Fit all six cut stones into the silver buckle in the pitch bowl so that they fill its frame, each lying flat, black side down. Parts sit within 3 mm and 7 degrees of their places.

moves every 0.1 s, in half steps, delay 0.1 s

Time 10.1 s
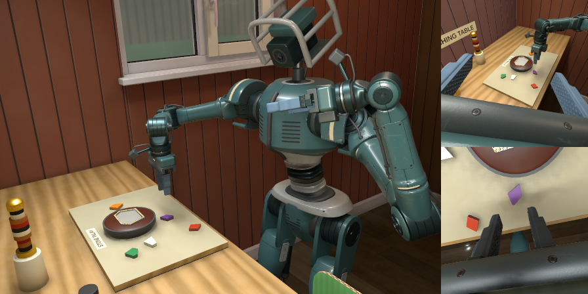C519 R445637545499600500449499586037e445592619 L529553463414522546551523583110e599612440

R502576499
R500568500
R500556500
R500538500
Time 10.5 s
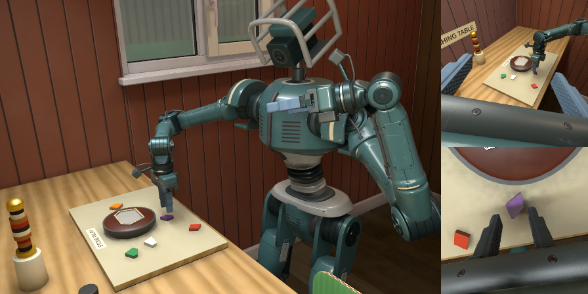C519 R446654545499600500449499586037e447599620 L529553463414522546551523583110e599612440

R502526499
R500516500
R500510500
hold
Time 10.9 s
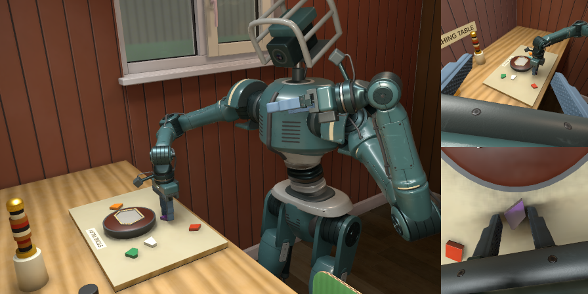C519 R446659545499600500449499586037e448600620 L529553463414522546551523583110e599612440

hold
hold
R500500500500500500486
hold
hold
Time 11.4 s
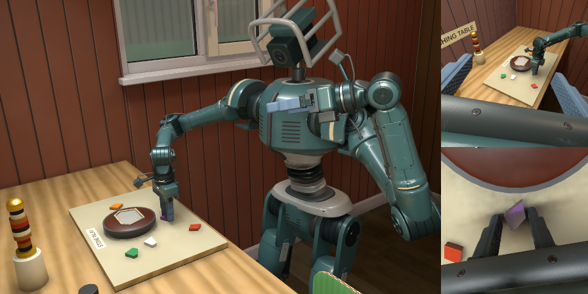C519 R446660545499600500449499586029e448600620 L529553463414522546551523583110e599612440

hold
R500494500
R500484500
R498466501
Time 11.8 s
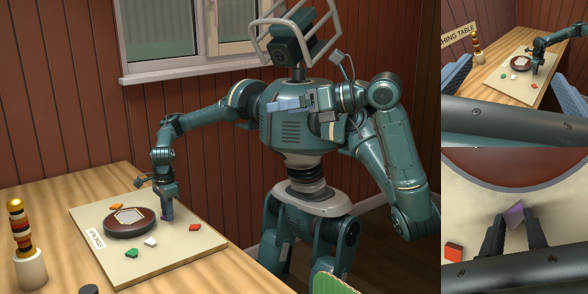C519 R446659545499600500449499586027e448600620 L529553463414522546551523583110e599612440

R497448499500498500500e493474499
R488442498500486500500
R472454496502466499500
R455472495502446499500
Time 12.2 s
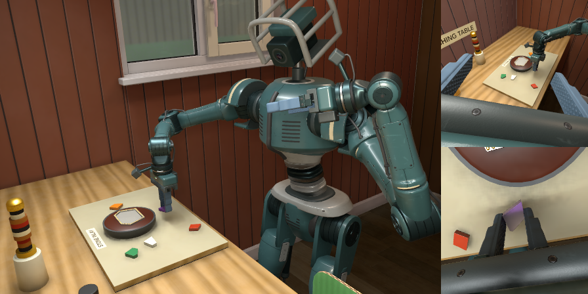C519 R445650545499600500445499584027e446596620 L529553463414522546551523583110e599612440

R440488490500428500500
R433498489500416500500
R431502489501414502500
R428500488501414502500
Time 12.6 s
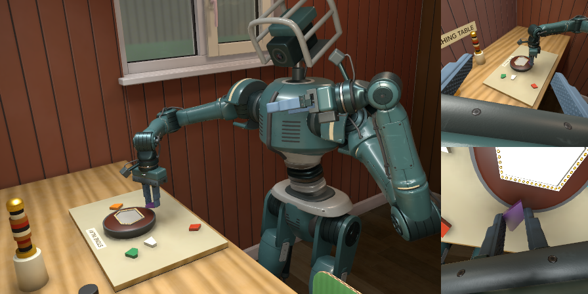C519 R431646543500600501409499541027e445593616 L529553463414522546551523583110e599612440

R428500488500414500500
R431500489500414500500
R433500490500414500500
R442502491501426502500
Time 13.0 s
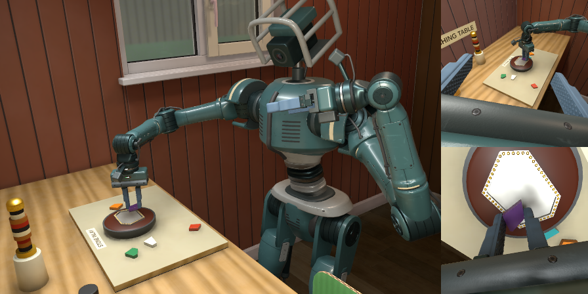C519 R416646541500600501402500480027e443592610 L529553463414522546551523583110e599612440

R457506494499446503500
R474512495498468501500
R488512498500486500500
R498510501
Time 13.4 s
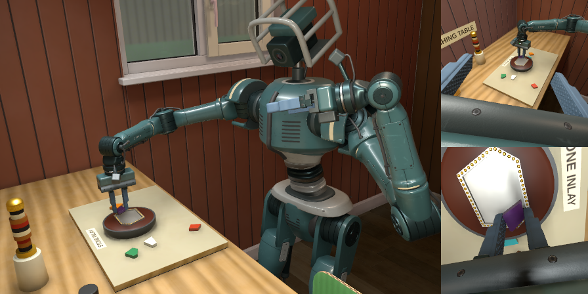C519 R408648540499600500414499449027e443591607 L529553463414522546551523583110e599612440

hold
R500502500
hold
hold
R501504502500498500500
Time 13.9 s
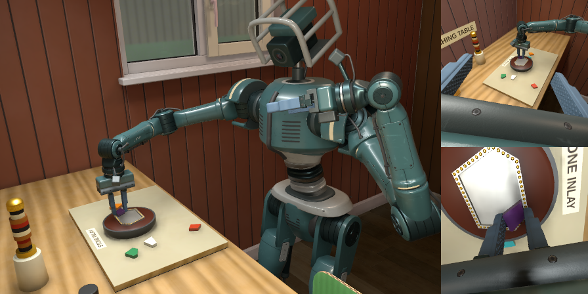C519 R408649540499600501415500448027e443592606 L529553463414522546551523583110e599612440

R499510503
R496510502
R496506500
R498504501
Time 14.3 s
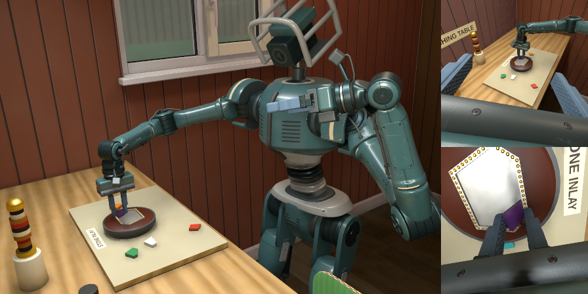C519 R408651540499600501415500447027e443592606 L529553463414522546551523583110e599612440

R498504501500500500500
hold
hold
R498504501502500499510
R498504501502500499504
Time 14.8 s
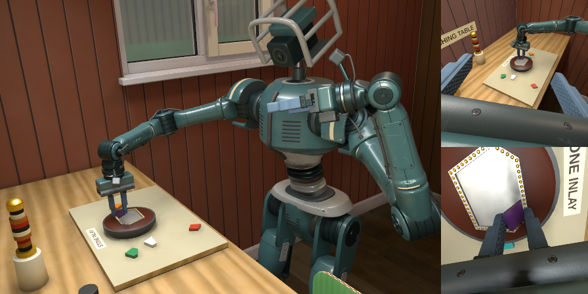C519 R408651540499600501416500446027e443593606 L529553463414522546551523583110e599612440

R497504499500500500500
hold
hold
hold
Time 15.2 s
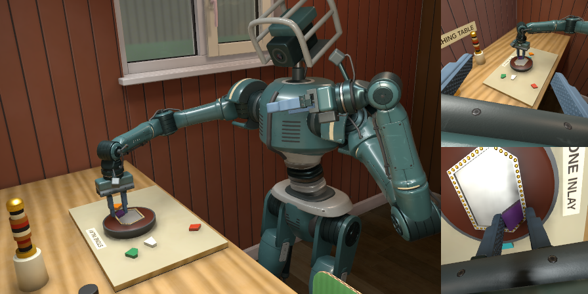C519 R407651540499600501416500446031e443593606 L529553463414522546551523583110e599612440

R501498502
R503490501
R508480493500500500508
R518472480
R535478460500502500500
